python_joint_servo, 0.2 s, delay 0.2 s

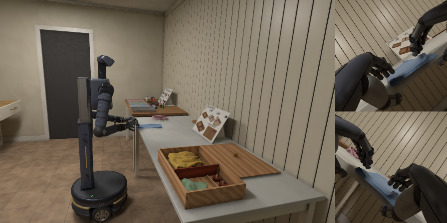R joints -15 21 -54 109 -98 -34 100, 360 25 8, 72 31 -63, 57 25 78, 45, tips 15 17 124, 21 77 126, 4 77 125, -12 77 122, -28 79 110. L joints -35 10 0 112 -62 30 67, 373 135 7, 66 -42 -62, -53 33 -78, 45, tips 15 -17 124, 21 -77 126, 4 -77 125, -13 -78 122, -28 -80 109. Torso joints 713. Base. Camera -46 -1911 605, 35 91 -21, 93 -35 4
right.servo_j([-0.259, 0.372, -0.949, 1.895, -1.705, -0.599, 1.748])
right.gripper.move(0.045)
right.move_thumb(0.015, 0.017, 0.124)
right.move_index(0.021, 0.077, 0.126)
right.move_middle(0.004, 0.077, 0.125)
right.move_ring(-0.012, 0.077, 0.122)
right.move_little(-0.028, 0.079, 0.110)
left.servo_j([-0.608, 0.179, -0.004, 1.960, -1.082, 0.528, 1.169])
left.gripper.move(0.045)
left.move_thumb(0.015, -0.017, 0.124)
left.move_index(0.021, -0.077, 0.126)
left.move_middle(0.004, -0.077, 0.125)
left.move_ring(-0.013, -0.078, 0.122)
left.move_little(-0.028, -0.080, 0.109)
torso.move(0.713)
base.move(0.000, 0.000, 0.000)

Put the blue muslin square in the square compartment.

right.servo_j([-0.213, 0.343, -0.940, 1.853, -1.695, -0.581, 1.758])
right.move_middle(0.004, 0.076, 0.125)
left.servo_j([-0.554, 0.219, -0.065, 1.933, -1.033, 0.465, 1.140])
left.gripper.move(0.044)
